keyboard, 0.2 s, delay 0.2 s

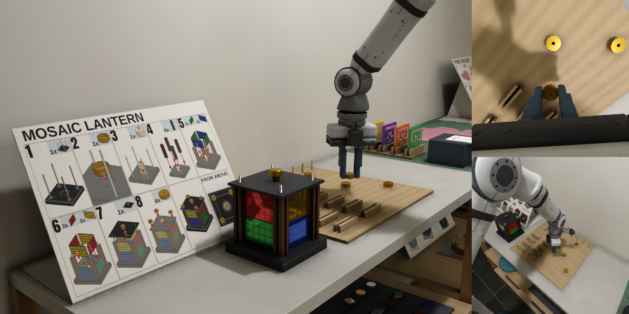R 271 356 1231, 0 100 1, 100 0 7, 23. Camera 423, -1 24 97, 100 2 0

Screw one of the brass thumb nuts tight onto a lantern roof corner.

> a34 r22 s37 q9 x11
